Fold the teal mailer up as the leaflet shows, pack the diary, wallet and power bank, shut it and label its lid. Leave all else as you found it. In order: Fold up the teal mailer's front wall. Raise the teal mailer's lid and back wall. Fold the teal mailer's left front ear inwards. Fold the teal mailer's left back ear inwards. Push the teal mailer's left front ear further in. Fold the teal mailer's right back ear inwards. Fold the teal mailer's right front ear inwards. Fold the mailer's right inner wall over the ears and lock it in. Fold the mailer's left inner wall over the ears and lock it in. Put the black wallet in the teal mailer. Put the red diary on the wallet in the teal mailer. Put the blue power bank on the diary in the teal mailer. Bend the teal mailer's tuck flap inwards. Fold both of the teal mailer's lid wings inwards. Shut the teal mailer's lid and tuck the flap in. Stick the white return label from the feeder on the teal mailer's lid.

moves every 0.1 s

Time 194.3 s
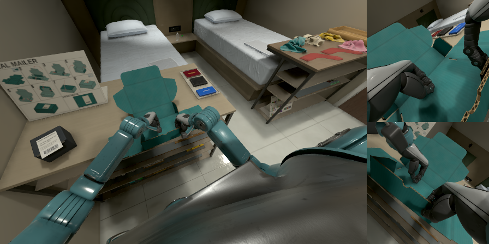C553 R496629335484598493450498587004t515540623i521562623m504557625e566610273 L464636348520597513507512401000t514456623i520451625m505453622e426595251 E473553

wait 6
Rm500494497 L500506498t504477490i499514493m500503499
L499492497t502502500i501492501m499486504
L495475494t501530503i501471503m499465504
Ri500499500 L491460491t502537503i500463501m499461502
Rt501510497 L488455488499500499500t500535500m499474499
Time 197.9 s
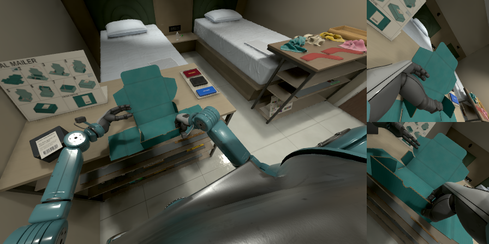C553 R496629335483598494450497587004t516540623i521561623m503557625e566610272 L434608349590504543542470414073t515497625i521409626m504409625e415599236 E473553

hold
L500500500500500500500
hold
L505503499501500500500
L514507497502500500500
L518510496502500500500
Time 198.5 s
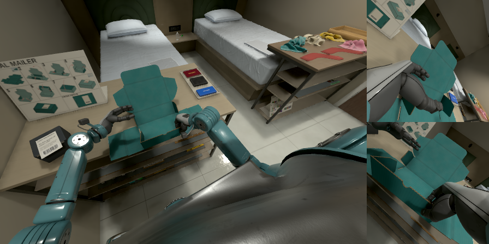C553 R496629335483598493450497587004t516540623i521561623m503557625e566610272 L438610348590503543542472414073t515497625i521409626m504409625e416600235 E473553

L514510496
L509509495501500501500
L507507493502500501500
L507505491503500501500
L507504489504500502500
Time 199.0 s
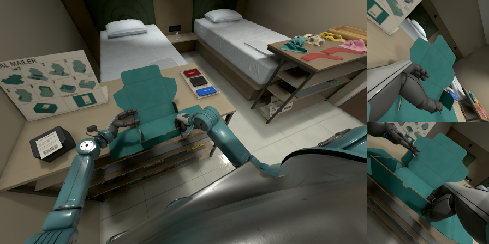C553 R496629335483598493450497587004t516540623i521561623m503557625e566610272 L442613345590503543543475413073t515497625i521409626m504409625e420603232 E473553

Rt500510497m501492497 L506503489505501503500
L506504488506501503500
L507506488507501503500
L507507489508500503500
L506508489508500504500m499501500
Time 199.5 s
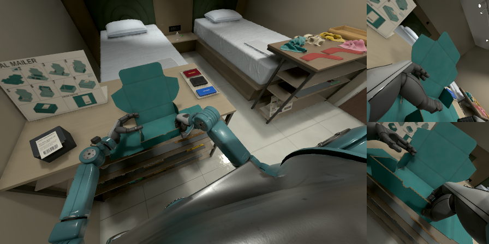C553 R496629335483598494450497587004t516540624i521561623m504556625e566610273 L446615339590503543543490410073t515497625i521409626m505409625e425606226 E473553

Ri500497499 L506509489508501504500m498501500
L505510490507501503500
L505510491507500503500
L504509493505500502500m497500500
L501506496502500501500
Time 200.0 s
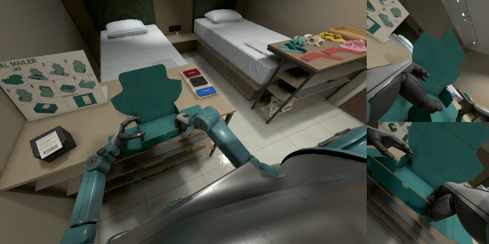C553 R495629335483598494450497587004t516540624i521561623m504556625e566610273 L448618334590503543543505410072t515497625i521409626m505410625e432609223 E473553

Lm497499500
Lm497499500
hold
L499504501m497499500
L499506501
hold
L499507500
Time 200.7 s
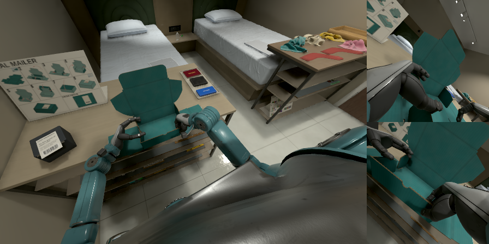C553 R495629335483598494450497587004t516540624i521561623m504556625e566610273 L448619334590503543543506410073t515497625i521409626m505410625e432609223 E473553

L499507500m496498500
L499507500
R500501501 L499508501
hold
hold
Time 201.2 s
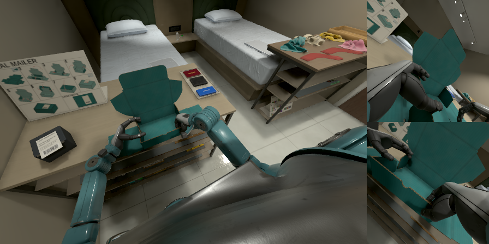C553 R495629335483598494450497587004t516540624i521561623m504556625e566610273 L448619334590503543543507410073t515497625i521409626m505410625e432609224 E473553

Lm495498500
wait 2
R499501502 L499508500498500499500m494498500
R499502503501500500500 L499508500500500500500
R498502504 L499509500500500500500
R498501504 L498509501500500500500m494498499
R498501505501500501500 L498509501500500500500t500498500i500501500m498500499
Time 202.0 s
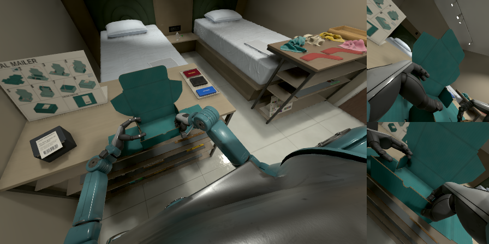C553 R495629336483598495450496587004t516540624i521561623m504556625e566610273 L448620334590504543542512410073t516497625i521409626m504409626e434609225 E473553

R498501504 L498509500500500500500t500493500i500504500m500502499
L499508500t499489500i500506500m500504500
R498501502 Lt497493500m499503500
Lt496499500i500501500m498500500
Lt496503500i500498500
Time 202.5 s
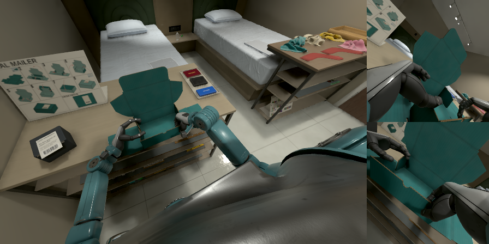C553 R495629337483598495450495587004t515540624i521561623m504556625e566610273 L448620334590503543542513410060t519489625i521415626m506412625e434609225 E473553

Lt496504500i500497500m498498500
Lt496505500
Li500498500
Lt496504499m498498500
L499507500t496504499
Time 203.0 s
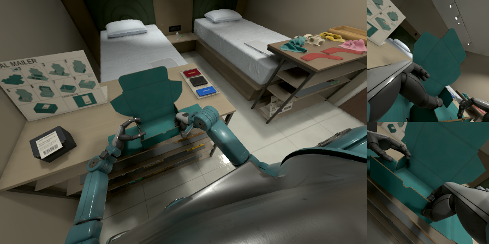C553 R495629337483598495450495587004t515540624i521561623m504556625e566610273 L448620334590503543542513410065t519492625i521411626m506411625e434609225 E473553

L499508500
Li500499500
L500509499
hold
L500509499
Lt495505500
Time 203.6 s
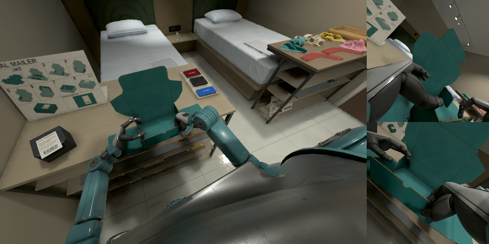C553 R495629337483598495450495587004t515540624i521561623m504556625e565610273 L448621334590503543542513410066t521492625i521410626m507411625e434609226 E473553

L499509499
hold
Lt494504499
hold
R499501500500501500500i500497499m501491496
R499501499500502500500 L499510499
R499501497500502500500
R499502496500502500500
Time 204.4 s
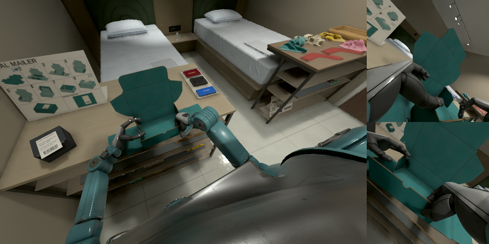C553 R495629336482598496452495588004t515540624i521561623m504556625e565610272 L448621334590503543542513410066t522492625i521410626m507411625e434609226 E473553

R499502496499502500500
R499501495499502500500
R499501495500502500500
R498502495500503500500
R498502496
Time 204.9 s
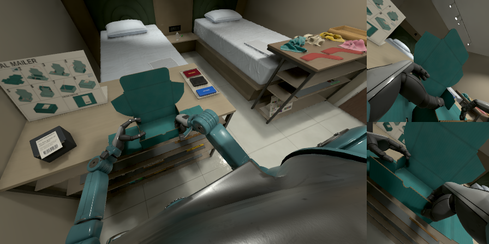C553 R495629334482598497455495589004t515540624i521561623m504556625e564611270 L448621334590503543542513410067t522493625i521410626m507411625e434609226 E473553

R499501496499502500500
R499501496499502500500e503500499
R499501497e504499501
hold
hold
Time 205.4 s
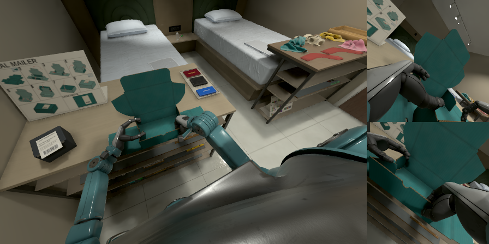C553 R494629333482598497458495591005t515539624i521561623m504557626e565611269 L448621334590503543542513410068t522493625i521410626m507411625e434609226 E473553

Rt502510496
Rt501505499i500498500m500496498
Rt499500500i500501500m500500501
Rt500499500m500501500
Rt500498500i500502500m500501500
R499502500t500498500i500502500m500502499
Rt500497500i500503500m500503499
Rt500488500i500511501m500513499
Rt500482500i500518502m501514499
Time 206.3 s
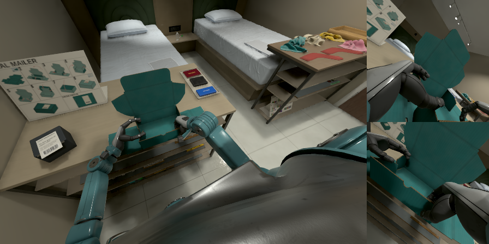C553 R494629332482598497458495591017t515534624i521568624m504564625e565611269 L448621334590503543542513410068t522493625i521410626m507411625e434609226 E473553

Rt500479500i500524502m500518500
Rt500483500i500524500m500514500
Ri500512500
Ri500502500m500503500
Ri500497500
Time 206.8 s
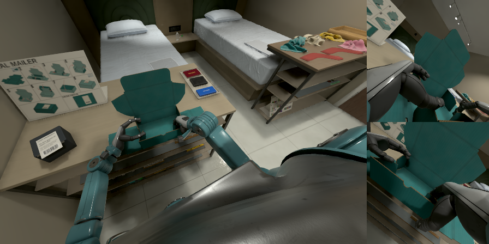C553 R494629332482598497458495591063t515512624i521595625m504583625e565611269 L448621334590503543542513410068t522493625i521410626m507411625e434609226 E473553

hold
Ri500498500
hold
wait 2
Ri501499500
hold
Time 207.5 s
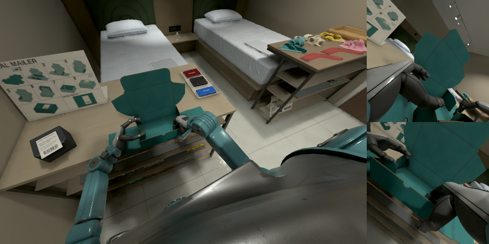C553 R494629332482598497458495591062t515510624i521592625m504583625e565611269 L448621334590503543542513410068t522493625i521410626m507411625e434609226 E473553

R500499502
R502497503
R503495504
R502495504
R502493504i499500500
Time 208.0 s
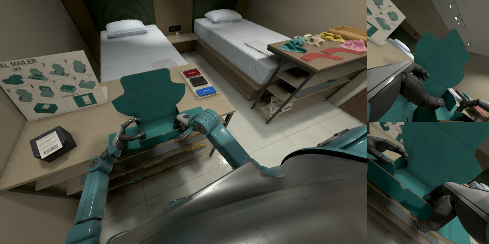C553 R495627333482598497458495591062t515510624i522592625m504583625e565611270 L448621334590503543542513410068t522493625i521410626m507411625e434609226 E473553

R503491504
R503488504
R502486505
R501484506499499501500
R501484507498498502500
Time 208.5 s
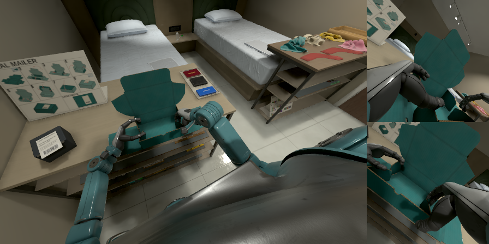C553 R497620336481598496457495590062t515510624i521592625m504583625e565610275 L448621334590503543542513410068t522493625i521410626m507411625e434609226 E473553

R502484510495496506500i500499500
R502484514491493509500i500497500
R509485517490492512500i500496500 L500509500
R520487517491493514500i500496500
R530491516493495515500i500496500
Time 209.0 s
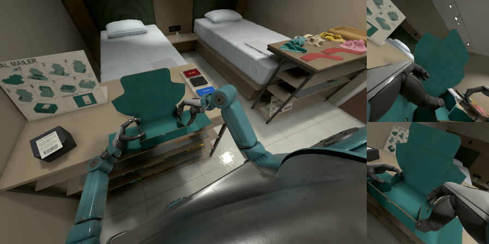C553 R502612342464591479447499585060t515510624i521588625m504583625e568607283 L448621334590503543542513410068t522494625i521410626m507411625e434609226 E473553

R537495515494497514500i500496500
R538497513495498513500i500496500
R534498511496498511500
R523499508497499507500
hold
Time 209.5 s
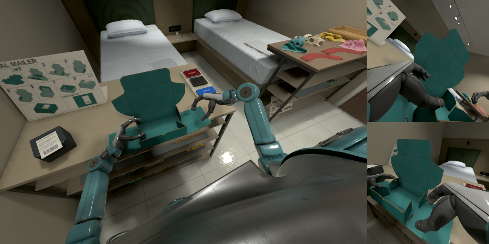C553 R517609347448581472445494583058t515510624i521583625m504583625e577605281 L448621334590503543542513410068t522494625i521410626m507411625e434609226 E473553

hold
R499501500500500500500
hold
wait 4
R499501500
hold
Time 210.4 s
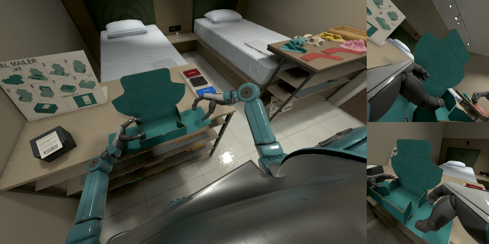C553 R518609347448581472445494584058t515510624i521583625m504583625e578605281 L448621334590503543542513410068t522494625i521410626m507411625e434609226 E473553

hold
R498501500500500499500
R490501495502500495500e494503498
R481502489504501491500
R472503483506503487500
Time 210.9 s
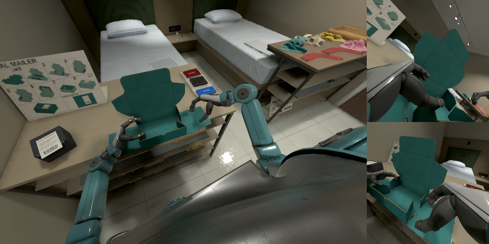C553 R514610345453585474446495584058t515510624i521583625m504583625e576606280 L448621334590503543542513410068t522494625i521410626m507411625e434609226 E473553

R468504479507503485500
R466503478507503484500
R466504478507503484500
R470507481507503486500
R476511486505502488500
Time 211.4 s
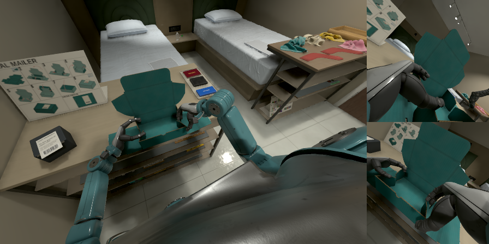C553 R498613334478597488450499586058t515510624i521583625m504583625e567608281 L448621334590503543542513410068t522494625i521410626m507411625e434609226 E473553

R485517492503501492500
R493522497502501496500
R500524501
R504523504
R510516511
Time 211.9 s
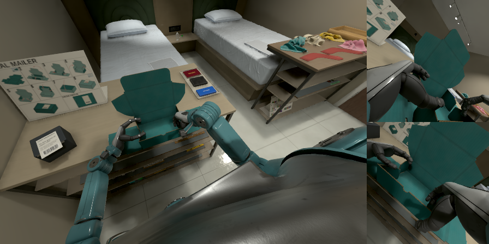C553 R495623332485599492451500587058t515510624i521583625m504583625e566609277 L448621334590503543542513410068t522494625i521410626m507411625e434609226 E473553

R515510516
R520505516
R521503513
R515501508
R505501503m498501500
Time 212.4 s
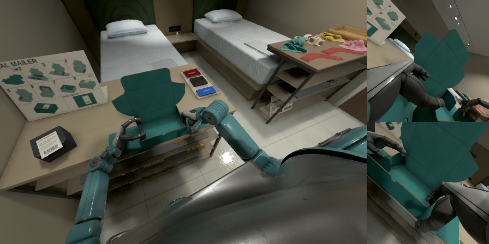C553 R503626338485598492451499587058t515510624i521583625m505583625e573608277 L448621334590503543542513410068t522494625i521410626m507411625e434609226 E473553

R492500497
R482500493
R479500489
R482500487
R489500491m501500500
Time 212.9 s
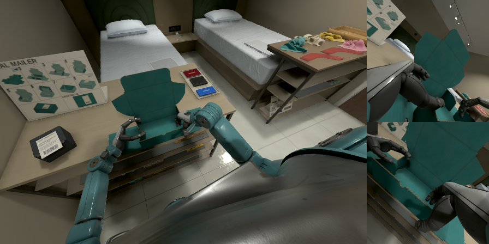C553 R496625333485599492451499587058t515510624i521583625m503583625e568609276 L448621334590503543542513410068t522494625i521410626m507411625e434609226 E473553

hold
hold
hold
R500489501
R502478502
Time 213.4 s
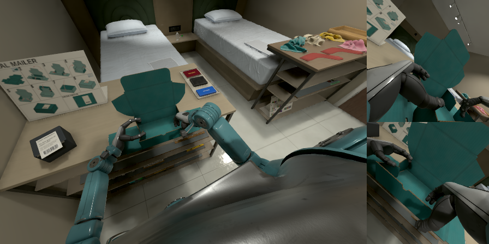C553 R496624332485598492451500587058t515510624i521583625m504583625e567609277 L448621334590503543542513410068t522494625i521410626m507411625e434609226 E473553

R511477506499499501500
R521484511498499503500
R530492515497498504500
R533498516497498504500
R533504516497499504500
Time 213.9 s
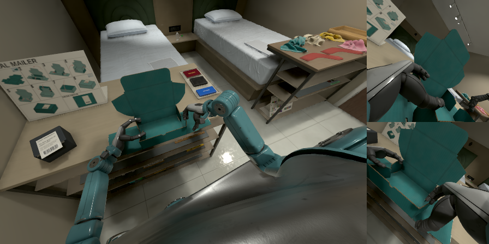C553 R509616338479597488449500586058t515510624i521583625m504583625e574606280 L448621334590503543542513410068t522494625i521410626m507411625e434609226 E473553

R529509515498499504500
R517517510e510499490
R505522505e501503489
R495520502499500500500
R490514501
